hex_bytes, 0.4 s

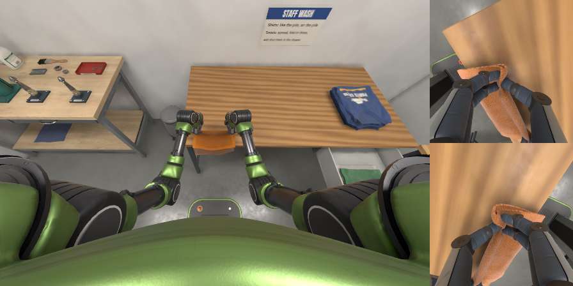R 97 789 490, 0 100 0, 47 0 -88, 0, tips 0 -8 142, 12 7 144, -12 8 145. L -105 789 489, 0 100 0, 46 0 89, 0, tips 0 7 142, 12 -9 145, -12 -10 145. Base. Head 0 63. Camera 1663, 0 89 45, 100 0 0

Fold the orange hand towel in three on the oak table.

9115E581F7EE7F782BFFF800800800800800800800800800919A1F8208147F37C6FFF800800800800800800800800800800800800800800
